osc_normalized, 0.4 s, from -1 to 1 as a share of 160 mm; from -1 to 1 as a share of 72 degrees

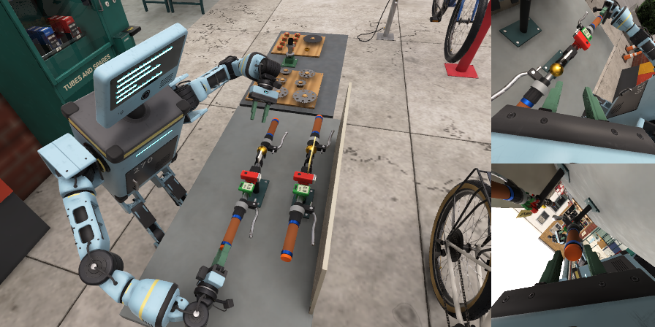R 571 -117 131, -33 94 0, -48 -17 -86, 42. L 365 368 266, 21 -70 -69, -66 -62 43, 40. Base. Camera 938 -389 987, -46 52 -72, 79 61 -6

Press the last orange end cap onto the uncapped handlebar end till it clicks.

[0.001, -0.005, 0.000, 0.000, 0.000, 0.000, 0.16, 0.000, 0.000, 0.000, 0.000, 0.000, 0.000, 0.28, 0.000, -0.001, -0.001]
